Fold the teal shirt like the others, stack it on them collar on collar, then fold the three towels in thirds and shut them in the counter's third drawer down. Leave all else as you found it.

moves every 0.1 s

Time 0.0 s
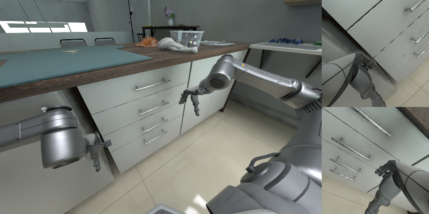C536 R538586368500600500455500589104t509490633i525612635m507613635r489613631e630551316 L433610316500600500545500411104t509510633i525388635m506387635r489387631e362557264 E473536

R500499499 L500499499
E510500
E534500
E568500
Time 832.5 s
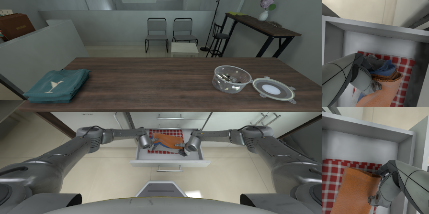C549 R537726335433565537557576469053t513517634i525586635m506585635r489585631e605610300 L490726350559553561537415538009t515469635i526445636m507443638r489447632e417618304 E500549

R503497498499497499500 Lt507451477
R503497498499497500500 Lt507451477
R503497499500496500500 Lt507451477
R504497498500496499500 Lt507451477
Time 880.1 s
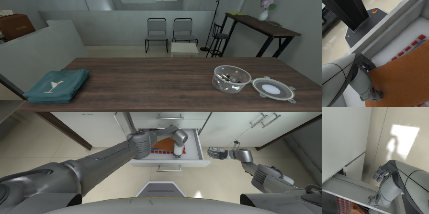C549 R602728331409517538516599493052t513517634i525585635m506585635r489585631e608630265 L529726334505587550508450586061t512488634i525410635m507411635r488410631e473619299 E500549

L489500498500498500500
L490499498500498500500
L489499498500497500500
L489499499
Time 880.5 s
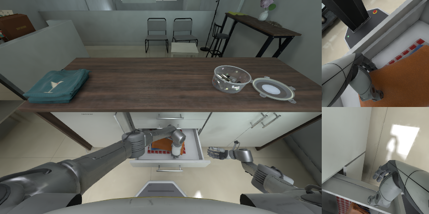C549 R602728331409517538516599493052t513517634i525585635m506585635r489585631e608630265 L525726334503587550505450586061t512488634i525410635m507411635r488410631e467621300 E500549

L489499499500498500500
L490499499500498500500
L490499499500498500500
L490499498500498500500
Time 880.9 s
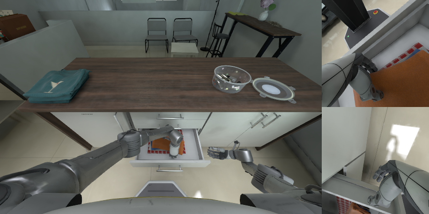C549 R602728331409517538516599493052t513517634i525585635m506585635r489585631e608630265 L521726334501587550503450587061t512488634i525410635m507411635r488410631e462622301 E500549

L487499499500498500500
L486498499
L486498499
L487498499500499500500
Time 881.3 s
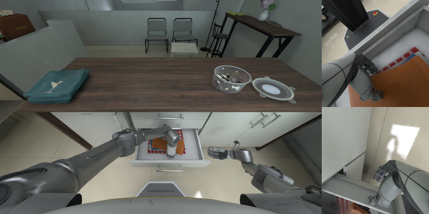C549 R602728331409517538516599493052t513517634i525585635m506585635r489585631e608630265 L516726334501587550501450587061t512488634i525410635m507411635r488410631e455622302 E500549

L486498500
L486498500
L486498500
L487498500500499500500
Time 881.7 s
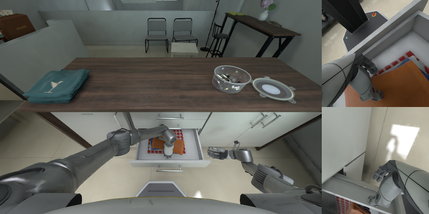C549 R602728331409517538516599493052t513517634i525585635m506585635r489585631e608630265 L510725334500587550501450587061t512488634i525410635m507411635r488410631e449623303 E500549

L491498500
hold
hold
hold
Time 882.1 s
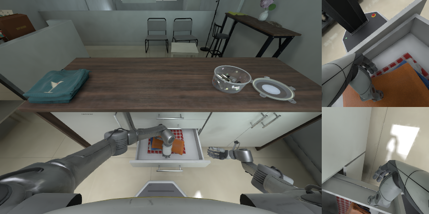C549 R602728331409517538516599493052t513517634i525585635m506585635r489585631e608630265 L508725334499587550500450587061t512488634i525410635m507411635r488410631e447623304 E500549

L496492499
L492484499501500499500
L491480500
L491480500501500500500
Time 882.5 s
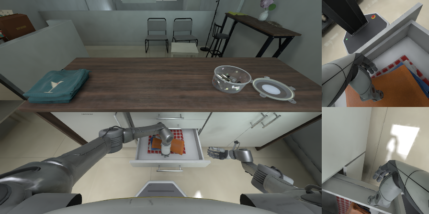C549 R602728331409517538516599493052t513517634i525585635m506585635r489585631e609630265 L505719334500586551500449586061t512488634i525410635m507411635r488410631e441621306 E500549

L491480500
L490481500501500500500
L491481500501500500500
L489480500502501500500
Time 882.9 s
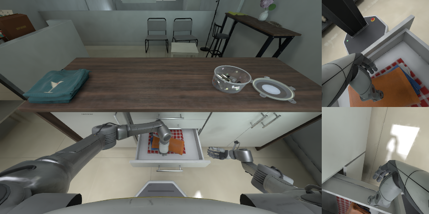C549 R602728331409517538516599493052t513517634i525585635m506585635r489585631e608630265 L501710334500585552500448585061t512488634i525410635m507411635r488410631e433618308 E500549

L480480498504505500500
L471481496506510499500
L466482496508513498500
L465481496508514498500
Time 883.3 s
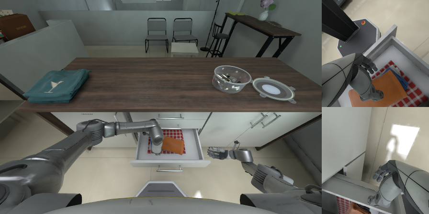C549 R602728331409517538516599493052t513517634i525585635m506585635r489585631e609630265 L490702333510580560511440579061t512488634i525410635m507411635r488410631e418613310 E500549

L465481496508514499500
L466481496509513499500
L466481497509513499500
L466483497508513498500
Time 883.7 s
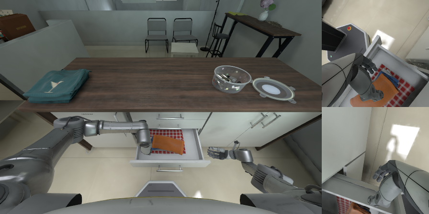C549 R602728331409517538516599493052t513517634i525585635m506585635r489585631e609630265 L476694332524571566524430567061t512488634i525410635m507411635r488410631e400605309 E500549

L466490498508513497500
L466499498508513495500
L466503499507514495500
L466503499507514495500
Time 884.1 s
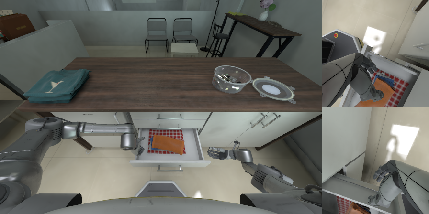C549 R602728331409517538516599493052t513517634i525585635m506585635r489585631e609630265 L463693332542562566531421553061t512488634i525410635m507411635r488410631e384597303 E500549

L467503499508513494500
L467503499508513494500
L467503499508514494500
L466503500508514494500e479479488
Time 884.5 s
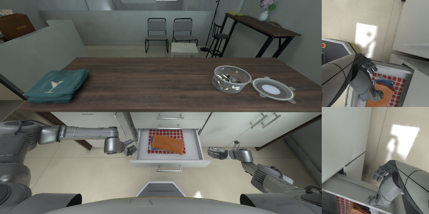C549 R603728331409517538516599493052t513517634i525585635m506585635r489585631e609630265 L450694332560550563533413537061t512488634i525410635m507411635r488410631e372590295 E500549

L466504500507513494500
L469503500507512495500
L481501499505508497500
hold
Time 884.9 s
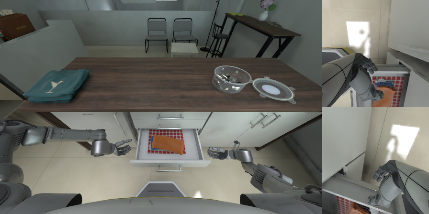C549 R603728332409517538516599493052t513517634i525585635m506585635r489585631e609630265 L441695332571540557532409525061t512488634i525410635m507411635r488410631e366583291 E500549

hold
hold
hold
hold
L501500500
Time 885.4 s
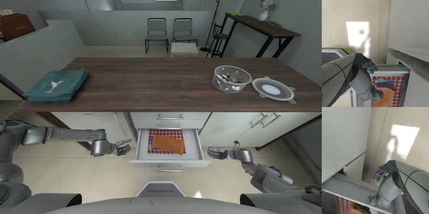C549 R603728332409517538516599493052t513517634i525585635m506585635r489585631e609630265 L441695332571541557532409525061t512488634i525410635m507411635r488410631e366583291 E500549

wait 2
L500500499
hold
R501499497t500501500i500499500m500498500r500498500
R507499486499504498500t501505500i500495500m500494500r500495500
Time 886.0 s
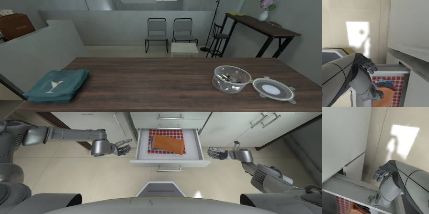C549 R603728331410517539516598493051t513517634i525584635m506584635r489584631e609630265 L441695332571541557532409525061t512488634i525410635m507411635r488410631e366584291 E500549

R513498475498508495500t501508500i500492500m500491500r500492500 L500499499
R517496469497510494500t502510500i500490500m500490500r500490500
R515497468497511494500t502510500i500489500m500490499r500489500
R506498468497512495500t501509500i500489500m500489499r500489500
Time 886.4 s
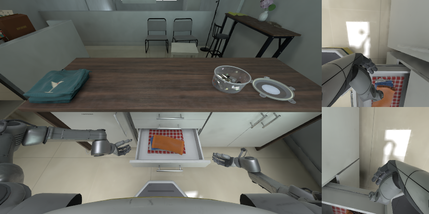C549 R609728320417526549522597487030t515527634i525574635m506573635r489573631e623624246 L441695332571541557532409525061t512488634i525410635m507411635r488410631e366584292 E500549

R496499469497512496500t501509500i500489500m500489500r500489500
R492499469497513497500t501509500i500495500m500496500r500495500
R491500469497513497500t501507500i499495500m500496500r500495500
R490500469497513496500t500503500m500497500
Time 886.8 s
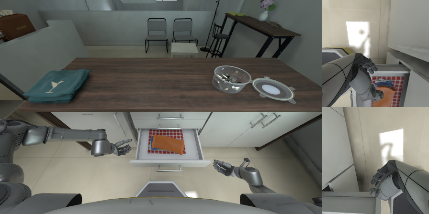C549 R607728306431534563525594476009t517538634i525563635m506563635r489563631e628619229 L441695332571541557532409525061t512488634i525410635m507411635r488410631e366584292 E500549

R491500470497512496500t500499500i499500500m500501500r500498500
R491500470497512497500t500506498i500496498m500498499
R489500472497512497500t500500501i500499500m500499500
R480500480498512498500t500501500m500500501
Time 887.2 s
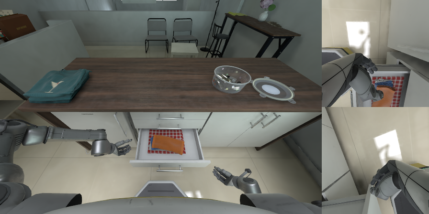C548 R603729295445541573525591467005t517540634i525561635m506562635r489562631e630615218 L441695332571541557532409525061t512488634i525410635m507411635r488410631e366584292 E500549

R471500490498512499500t500509497i499495499m500498499
R465501495498512499500t500501500i501500500m500499500
R466501496499512499500t500504499i500499499m500498499e497505507
R466501496499511500500t500507498i500497499m500498500e492509504
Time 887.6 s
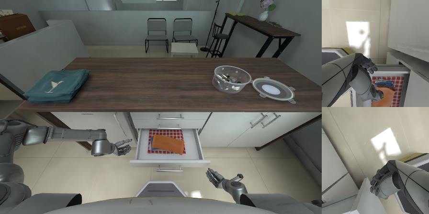C549 R589729293459543581520590462000t518544633i525559634m506560635r489562631e630615219 L441695332571541557532409525061t512488634i525410635m507411635r488410631e366584292 E500549

R465501495498511500500t499497501i500501501m500500501e490511504
R465500496498512499500m500501501e488514504
R466501497499512499500i500502501e485516501
R473500501500511500500e483516498
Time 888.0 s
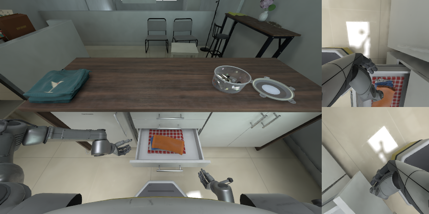C549 R577730292472545585514589457004t517541634i525560635m506561635r489562631e625621220 L441695332571541557532409525061t512488634i525410635m507411635r488410631e366584292 E500549

R478500506501510500500
R480500508502509500500
R481500508503509501500
R481500507503509501500
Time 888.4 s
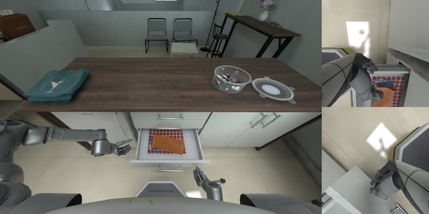C549 R568730296485542589507591458004t517540634i525561636m506561635r489562631e617628218 L441695332571541557532409525061t512488634i525410635m507411635r488410631e366584292 E500549

R482500507502508500500
R489499505501505500500
hold
hold
hold
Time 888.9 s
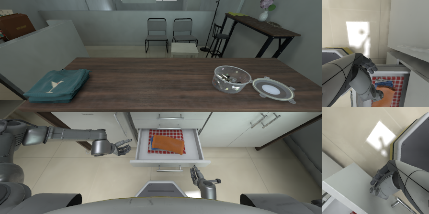C549 R564730297491541591504591459004t517540634i525561636m506561635r489562631e611631217 L441695332571541557532409525061t512488634i525410635m507411635r488410631e366584292 E500549

hold
R501500500
hold
R501500500
R501500500
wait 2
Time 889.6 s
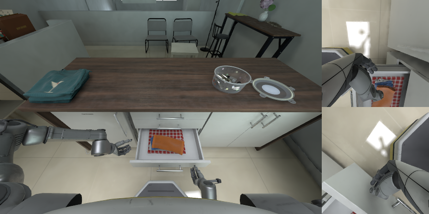C549 R565730298491541591504591459004t517540634i525561636m506561635r489562631e612631218 L441695332571541557532409525061t512488634i525410635m507411635r488410631e366584292 E500549

R499500503501501500500
R499500506
R499499507
R500499508501500500500
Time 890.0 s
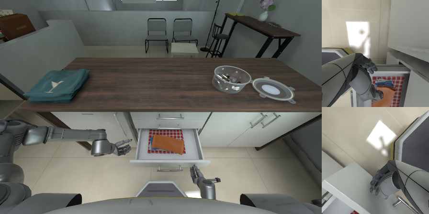C548 R565730300491540591504592460002t517542634i525561636m506561635r489562631e611632218 L441695332571541557532409525061t512488634i525410635m507411635r488410631e366584292 E500549

R500500510t499497501
R500500511501501500500
R499500513502501501500t499496501
R499500516503501501500
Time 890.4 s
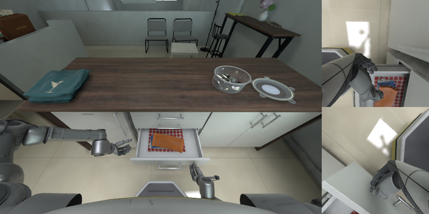C548 R564730303492539592503592462002t517542634i525561636m506561635r489562631e610633220 L441695332571541557532409525061t512488634i525410635m507411635r488410631e366584292 E500549

R498500518503501500500t499495501
R498500518503501500500
R499500518503501500500t499494502
R498500518503501501500t499493502
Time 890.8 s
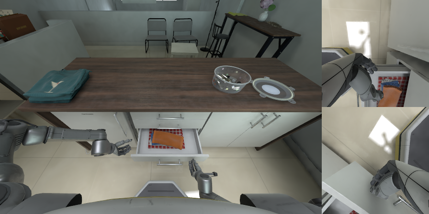C549 R564730311494534594503594466002t517542634i525561636m506561635r489562631e607635223 L441695332571541557532409525061t512488634i525410635m507411635r488410631e366584292 E500549

R498499518503502501500
R498499519t499493502
R499499520502501500500t499492502
R499499522
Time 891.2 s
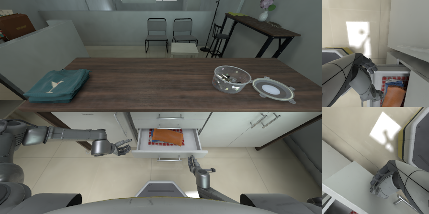C549 R564730318496531595501595469003t517542634i525561636m506561635r489562631e604637227 L441695332571541557532409525061t512488634i525410635m507411635r488410631e366584292 E500549

R499499523501500500500t498491502
R500499524
R500499523501499500500
R500499523t498491502
